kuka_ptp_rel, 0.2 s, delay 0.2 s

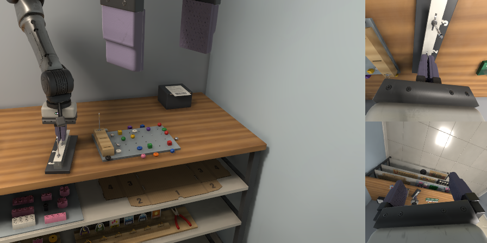R joints 76 21 -70 72 -107 99 -133, 632 -125 528, 0 0 -100, 0 -100 0, 94. L joints -52 -3 -10 101 -12 -50 149, -9 158 72, 0 0 -100, -67 -74 0, 2. Torso joints 655. Base. Camera 855 -385 610, -54 73 -43, 78 62 8

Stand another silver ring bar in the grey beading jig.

L: GRIP(27.4)
